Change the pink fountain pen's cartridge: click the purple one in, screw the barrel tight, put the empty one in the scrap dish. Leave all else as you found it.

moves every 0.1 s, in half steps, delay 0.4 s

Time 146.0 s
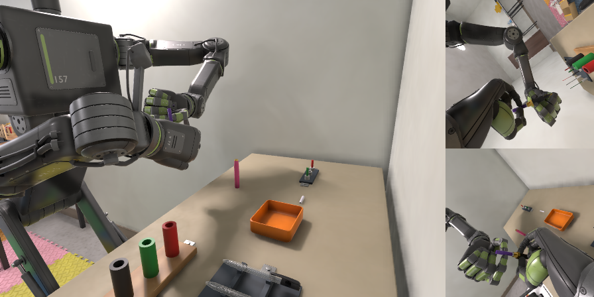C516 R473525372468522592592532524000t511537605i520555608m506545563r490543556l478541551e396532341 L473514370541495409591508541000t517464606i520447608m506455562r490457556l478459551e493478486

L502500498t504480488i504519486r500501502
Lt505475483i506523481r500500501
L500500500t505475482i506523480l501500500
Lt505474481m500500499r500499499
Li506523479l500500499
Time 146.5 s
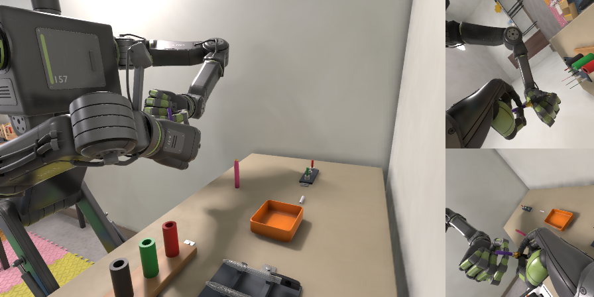C516 R473525372468522592592532524000t511537605i520555608m506545563r490543556l478541551e396532341 L473514370541495409591508541000t517464606i519447608m506455563r490458556l478459552e493479486

hold
hold
L498504500
L498506500
hold
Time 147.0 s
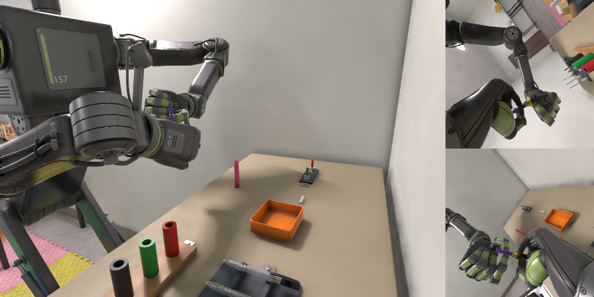C516 R473524372468522592592532524000t511537605i520555608m506545563r490543556l478541551e396532341 L473514370541495409591508541000t518464607i519447608m506455563r490457556l478459551e493478486

L498506502
hold
L499506504
hold
L499506504
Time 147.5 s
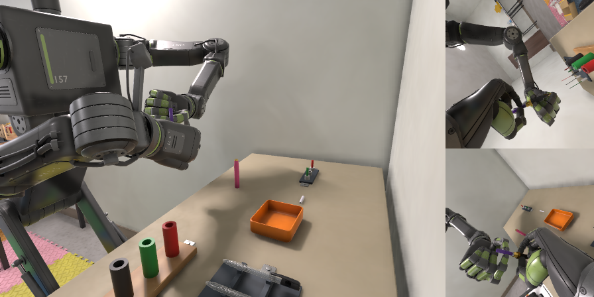C516 R473525372468522592592532524000t511537605i520555608m506545563r490543556l478541551e396532341 L473514370541495409591508541000t518464607i519447608m506455563r490457556l478459551e493479486

L498506502
hold
hold
hold
L496506501
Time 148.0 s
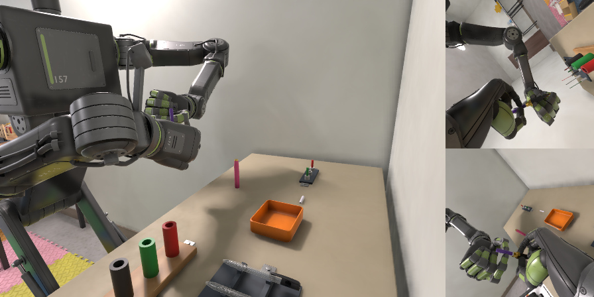C516 R473525372468522592592532524000t511537605i520555608m506545563r490543556l478541551e396532341 L473514371541494409591508541000t518463607i519447608m506455563r490457556l478459551e493479486

hold
L494506501
Rt508516491i502485490
L496508501502500500500
L496508501507498496500
L496506499513498495500
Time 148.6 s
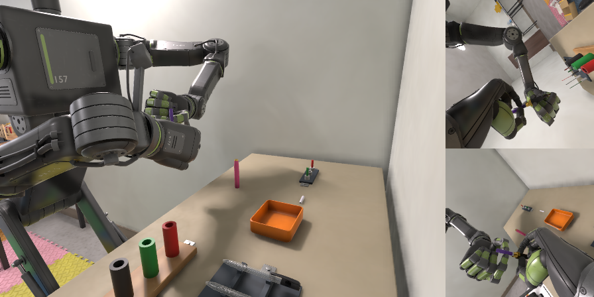C516 R473525372468522592592532524000t511537605i520555608m506545563r490543556l478541551e396532341 L473514371542494409591508541000t517464607i519447608m506455563r490457556l478459551e493479486

L496506499517498494500
L496506499518498496500
L496508499518498496500
L496508499516498497500
L496508499512500498500
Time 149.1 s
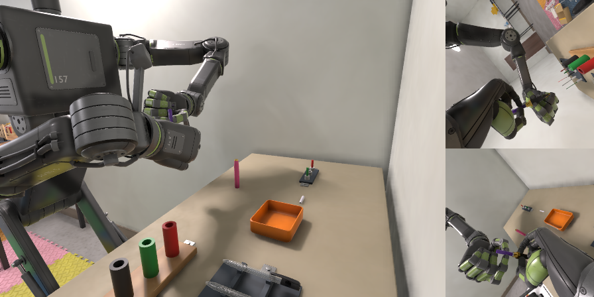C516 R473525372468522592592532524000t511537605i520555608m506545563r490543556l478541551e396532341 L473515370543500410590502543000t517464607i519447608m506455563r490457556l478459551e493477486

L496508501506500499500
hold
L497510503500500500500
hold
hold
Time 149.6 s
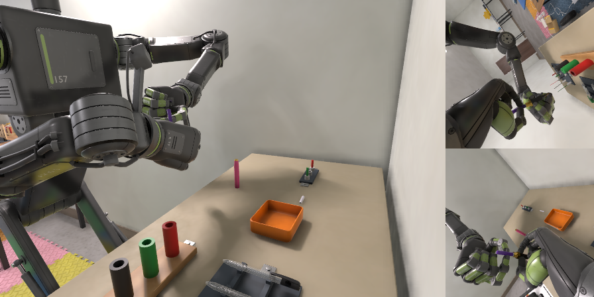C516 R473525372468522592592532524000t512537605i520555608m506545563r490543556l478541551e396532341 L473515370544508411590495544000t517464607i519447608m506455563r490457556l478459551e493472485

L498510500
L498514500
L498516502
L500516502
L500516502
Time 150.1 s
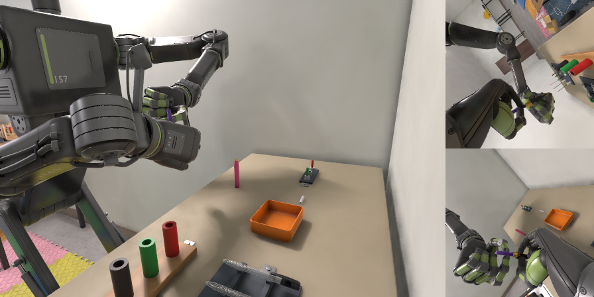C516 R473525372468522592592532524000t512537605i520555608m506545563r490543556l478541551e396532341 L473515370545508411590494544000t517464607i519447608m506455563r490457556l478459551e493472485

L500518502
hold
L500518502
hold
hold
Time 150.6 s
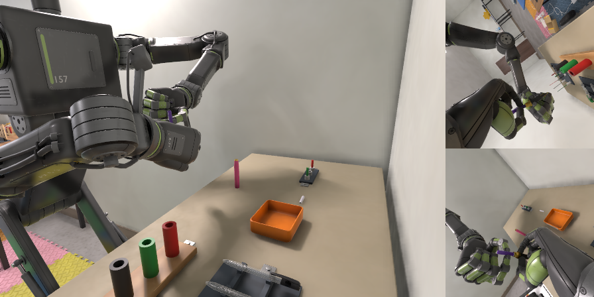C516 R473525372468522592592532524000t511537605i519555608m506545563r490543556l478541551e396532341 L473516370544508411590495544000t517464607i519447608m506455563r490457556l478459551e493473485

hold
Rt509516490 L500518502
L500520502
L502520502
L502522502
L502522502
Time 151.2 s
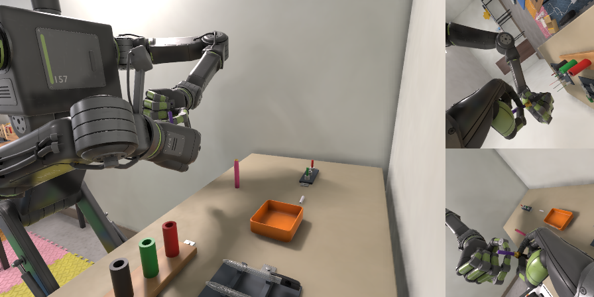C516 R473525371468522592592532524000t511537605i519556608m506545563r490543556l478541551e396532341 L473516370544507411590495544000t517463607i519447608m506455563r490457556l478459551e493473485

Rt508515491i503483488 L502522502
L500522502
L500522502
Le500492492
hold
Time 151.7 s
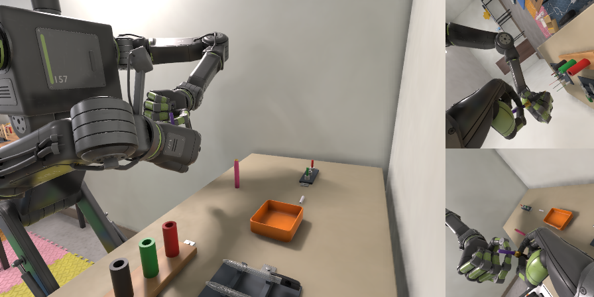C516 R473526371468521592591532524000t512538605i519556609m506545563r490543556l478541551e396532341 L474517370544508411590495544000t516463606i519447608m506455563r490457556l478459551e493474485

hold
hold
L500518502501500506500
L501518504502502512500
L501518504501502514500
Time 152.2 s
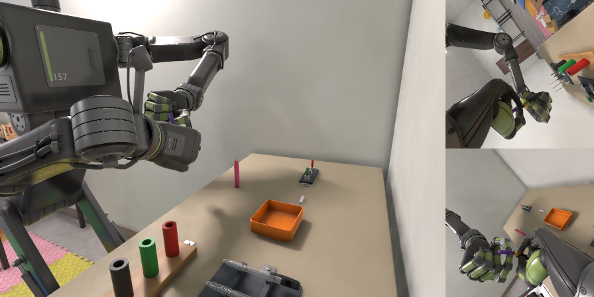C516 R473526371468522592592532524000t512538605i519556609m506545563r490543556l478541551e395531341 L474517369544507411590495544000t516462606i519447609m506455563r490457556l478459551e493473484

L500518502501502514500t505476482
L500518502501502516500
L500518502501502514500
L500518502502502510500
L498518502
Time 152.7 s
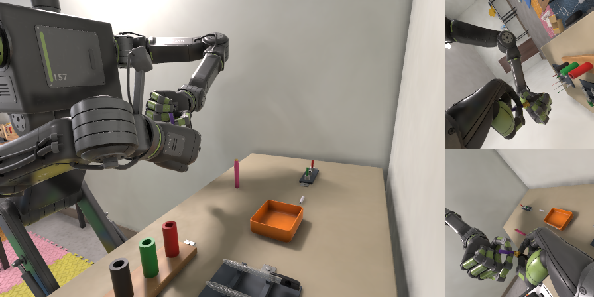C516 R473526371468522592592532524000t512537605i518556609m506545563r490543556l478541551e395531341 L474518370542510410590503543000t516462606i519447608m506455563r490457556l478459551e493475485

hold
hold
L498514502
L498510502
L498506500500500500500
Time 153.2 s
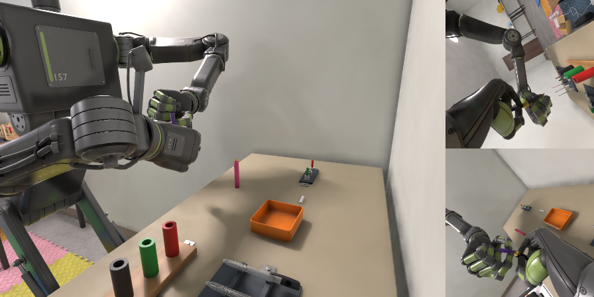C516 R473526371468522592592532524000t513537605i518556609m506545563r490543556l478541551e395531341 L475518370540513409591510541000t515462605i519447608m506455563r490457556l478459551e493475486

L498506500
L498506500
L496504501
hold
hold
L498508500
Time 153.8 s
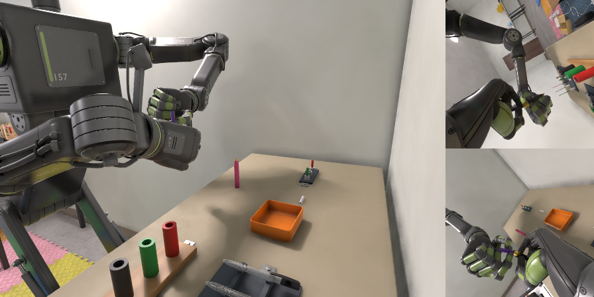C516 R473525372468522592592532524000t513537605i519556608m506545563r490543556l478541551e396531341 L475517370540513409591510541000t515462605i519447608m506455563r490457556l478459551e493474486

hold
Lt506481488i505519485
Lt502493497i502507496
Lt500501500i500499500
Lt499503500i499497500
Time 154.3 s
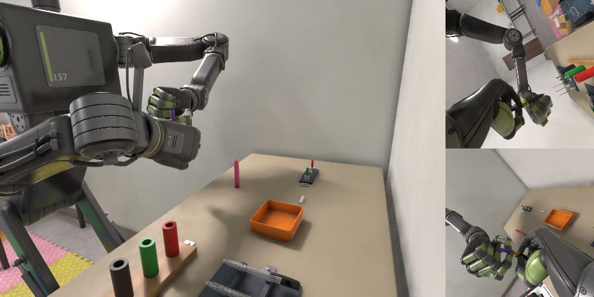C516 R473525372468522592592532524000t514537605i519556608m506545563r490543556l478541551e396531341 L475516370540513409591510541000t515462605i519447608m506455563r490457556l478459551e493474486

Lt500505500i499495500
Rt504515491 Lt501513501i498485499m500501505r500502503l500501501
Lt502514502m500500506r500501503l501502505
Lt502506500i498492499m500500506r500502507l501501504
Lt502499500i500499500m500500506r500501505
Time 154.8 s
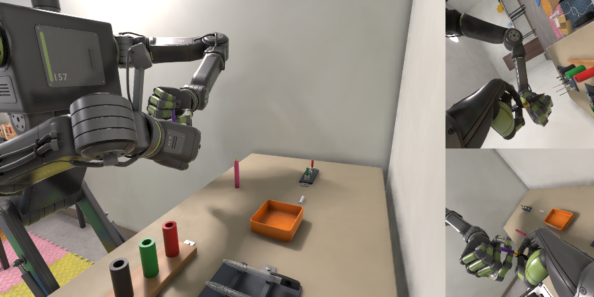C516 R473524372468522592592531524000t515537605i519556608m506545563r490543556l478541551e396531341 L475517370540514409590510541000t514464605i519445609m506455563r490457556l478459551e493474486

Li500501500m500501505r500500504l500500502
Li500501500r500500502
Lm500500502r500500502l500500502
L498500500l500500502
L498496502r500501501
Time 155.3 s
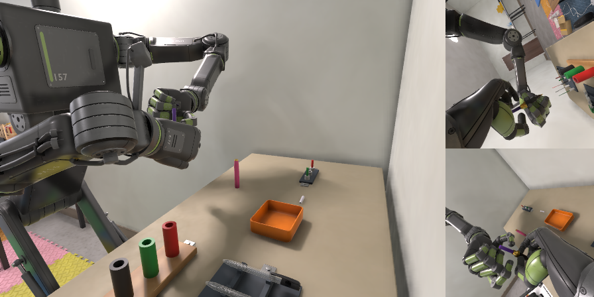C516 R473524372468522592592532524000t514537605i519556608m506545563r490543556l478541551e396531341 L475517370540513409591510541016t517475606i517432608m506456570r490459563l478460555e493474486

L498492502498500502500
L498490500497500503500r500500501l501500501
L498490500497500503500
L498492500497500503500
L498492500l500501501
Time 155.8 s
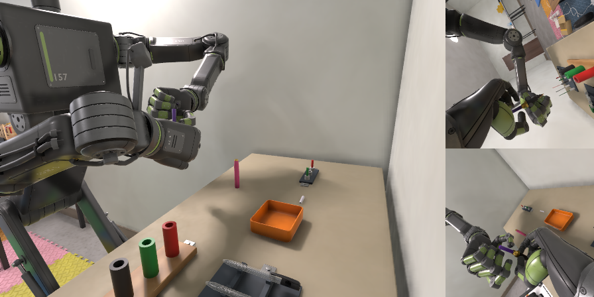C516 R473525372468522592592532524000t514537605i519556608m506545563r490543556l478541551e396531341 L475516370540513409590510541013t517473606i517433608m506457574r490460566l478460558e493474486

hold
hold
hold
L499498504497500503500
L501496506493500504500
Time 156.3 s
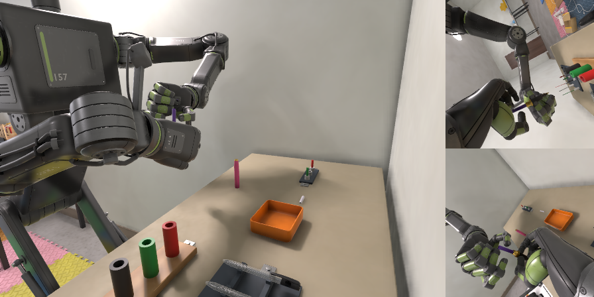C516 R473525372468522592592532524000t514537605i519556608m506545563r490543556l478541551e396531341 L475514370540512409590513541013t517473606i517433608m506457574r490460566l479461560e493474487

L501494506492500502500
L501494506492500502500
hold
hold
hold
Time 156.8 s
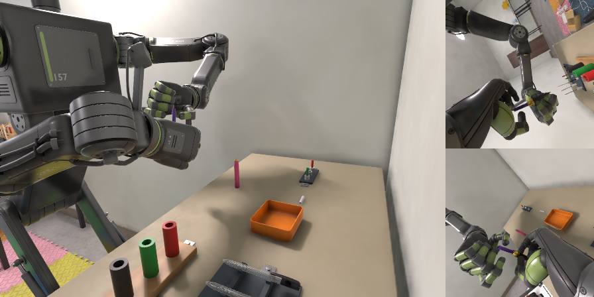C516 R473525372468522592592532524000t514537605i519556608m506545563r490543556l478541551e396531341 L475513370539509409590516540013t517473606i517433608m506457574r490460566l479461560e493475488

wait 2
L498500498
hold
Rt503515491
L498502500
hold
Lt500495500i500505500
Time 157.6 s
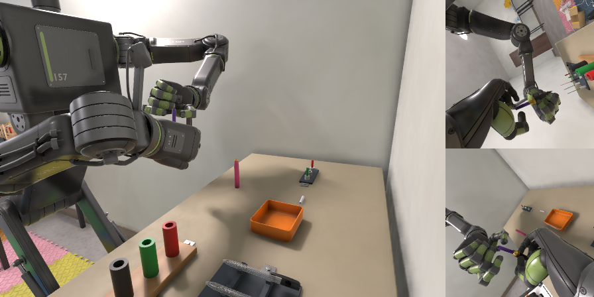C516 R473524372468522592592532524000t514537605i519556608m506545563r490543556l478541551e396531341 L475512371539507408590517540013t517473606i517433608m506457574r490460566l479461560e493475488

hold
Li500505500
Li500505500
Lt500499500i500505500
Lt500498500i500505500
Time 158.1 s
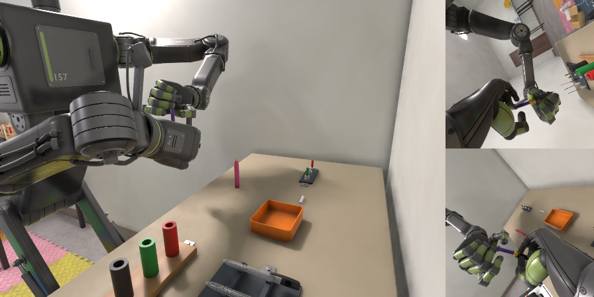C516 R473524372468522592592532524000t513537605i519556608m506545563r490543556l478541551e396531341 L475512370539507408590517540010t517471607i517435608m506457574r490460566l479461560e493475488

Lt500497500i500505500
Lt500497500i500505500
Lt500497500i501505500
Lt500497500i501505500
Lt500501499i500501499
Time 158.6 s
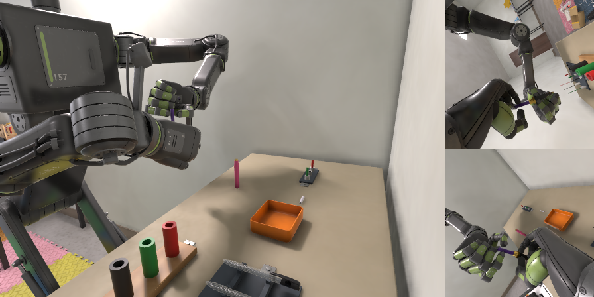C516 R473525372468522592592532524000t512537605i519556608m506545563r490543556l478541551e396531341 L475512370539507408590517540003t517467607i518442608m506457574r490460566l479461560e493475488

Lt502491494i502509493m500500499r500500498l500499498
Lt503482487i504517486m500500497r500500497l501500497
Lt504476483i505522482l501500497
Lt503478485m500500497r500500497l501499497
Lt504477484i505522482m500500497r500500497l501500497
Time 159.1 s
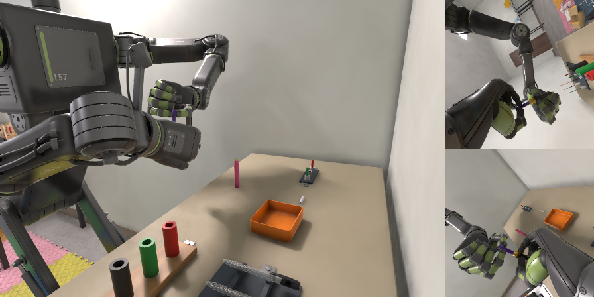C516 R473525372468522592592532524000t512537605i519556608m506545563r490543556l478541551e396531341 L475512370539507408590517540000t517465607i519446609m506457574r490460566l479461560e493475488

R498500500 Lm500500497l500500498
Lm500500497r500500497l500500498
Lm500500497l500500498
hold
L497502503495498495500m500500497r499499497l500499498
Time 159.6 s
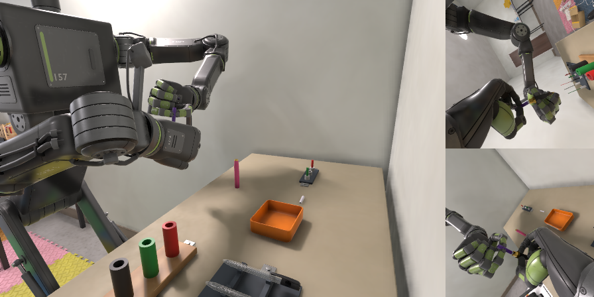C516 R473525372468522592592532524000t512537605i519556608m506545563r490543556l478541551e396531341 L475512370539507408590517540000t517462605i519448607m506456570r490460562l479460555e493475488

L495504503490496490500
L495504503489496488500
L495504503489498488500m500499498r500499499l500499499
Rt505516490i503484489 L495504503489498488500
L497506503489498488500
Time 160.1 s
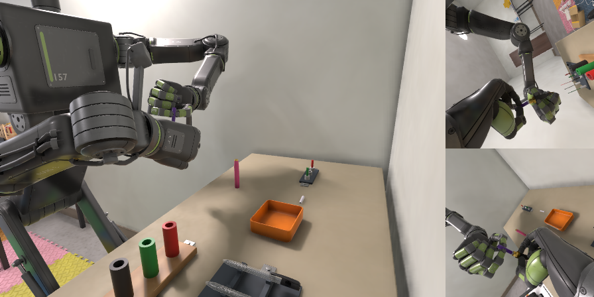C516 R473524372468522592592532524000t512537605i519556608m506545563r490543556l478541551e395531341 L475512371540504409590516540000t518462605i519448607m506456565r490459558l479460552e493477488

L496506501r500499499
L498508500
L498508500
L498508500
L498510500
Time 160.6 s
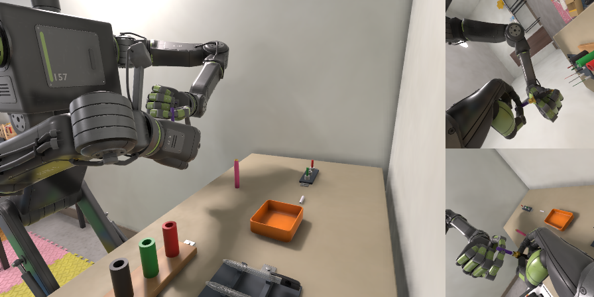C516 R473525372468522592592532524000t512537605i519556608m506545563r490543556l478541551e395531341 L474512371542491410590511541000t518462605i519448607m506455563r490458557l478459551e493482488

L500510500
hold
L498508500
hold
hold
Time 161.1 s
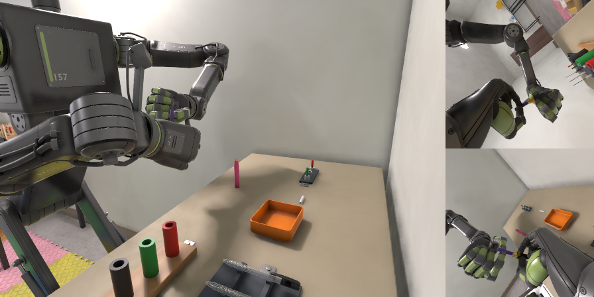C516 R473525372468522592592532524000t511537605i519556608m506545563r490543556l478541551e395531341 L474513371542490410591511541000t517462605i519448607m506455563r490458556l478459551e493482488

L500508502
L502508502
hold
L502510500
L502512500
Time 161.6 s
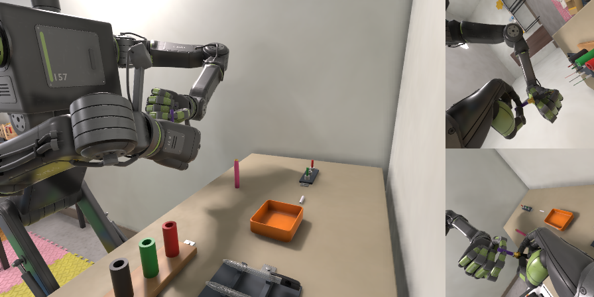C516 R473525372468522592592532524000t510538605i519556608m506545563r490543556l478541551e396531341 L474513371542491410591511541000t517462605i519448607m506455563r490458556l478459551e493482488

L502514502
L502516502
L502516500
Rt508515490i503484490
L502514502
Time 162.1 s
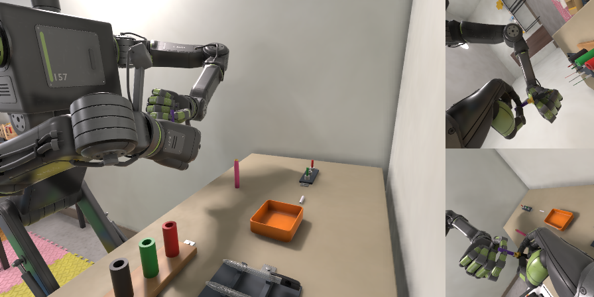C516 R473525372468522592592532524000t510538605i519556608m506545563r490543556l478541551e396531341 L474513371542490410591511541000t517462605i519447608m506455563r490458556l478459551e493482487

hold
hold
L502514500501498496500
L500514500502496489500
L500514500501496487500
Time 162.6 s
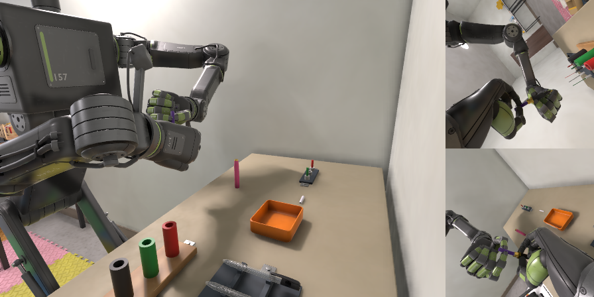C516 R473525371468522592592532524000t511538605i519556608m506545563r490543556l478541551e396531341 L474514371542490410591511541000t517462605i519447608m506455563r490458556l478459551e493483487

L500516502500496490500
L502516502501498494500t505478485i506523480r500499500
L502518500
L504518499
L504520501
